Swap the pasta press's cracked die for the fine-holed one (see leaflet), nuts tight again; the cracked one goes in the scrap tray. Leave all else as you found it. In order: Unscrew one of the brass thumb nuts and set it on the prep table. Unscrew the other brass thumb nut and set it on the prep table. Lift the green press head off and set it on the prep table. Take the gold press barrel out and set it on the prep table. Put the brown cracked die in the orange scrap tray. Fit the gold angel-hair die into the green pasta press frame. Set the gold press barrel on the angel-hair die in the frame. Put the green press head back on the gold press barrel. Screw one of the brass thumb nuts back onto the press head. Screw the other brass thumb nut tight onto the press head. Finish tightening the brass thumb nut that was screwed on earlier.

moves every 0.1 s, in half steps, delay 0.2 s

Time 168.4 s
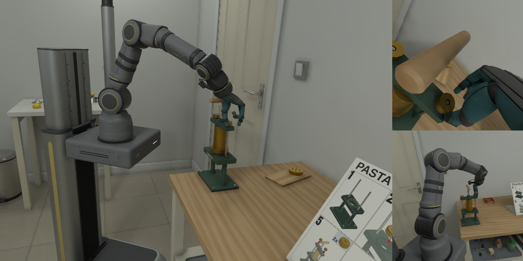C517 R535562479500600499594500533022t507515604i512563606m505536562e448493508

R497500486t507506500
R517500452t501504500
R542502449t497501500
R555500470t495501500e559526492
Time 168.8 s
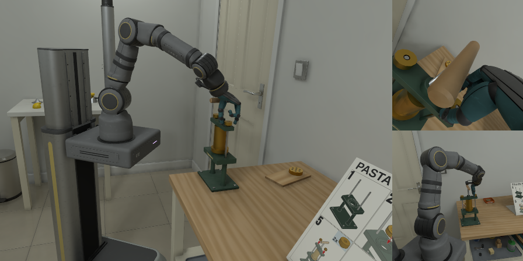C517 R532562482500600500594500533021t516516604i512563606m505536562e445492509

R540500499t495503500
R514500516
R488498515t499500500
R475500507t501500500
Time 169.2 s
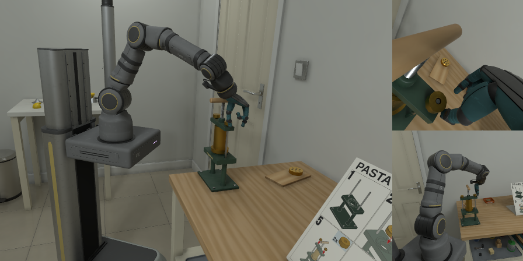C517 R539562476500600500594500533021t513516605i512563606m505536562e453496507

R471500508
R473500514t504499500
R478498522t505498500
R485500529t507499501
